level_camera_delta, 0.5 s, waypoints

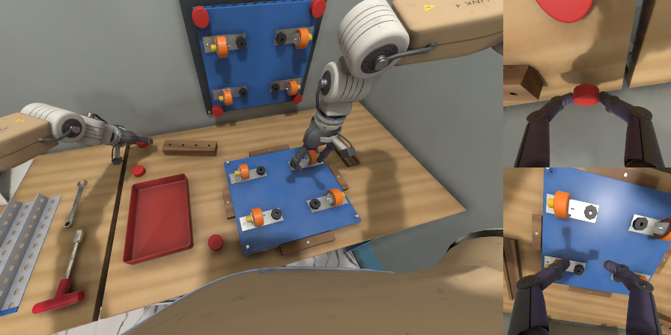R 164 408 307, 0 100 0, -91 0 -41, 53, tips 0 -35 146, 0 34 146. L -421 507 480, -2 81 59, -100 -1 -3, 33, tips 0 24 144, 0 -26 145. Base. Camera 553, 0 81 58, 100 0 0

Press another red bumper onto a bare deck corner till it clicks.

R500500500500500500501t500500499i500500500 L611468469489557503485t500459476i500557458
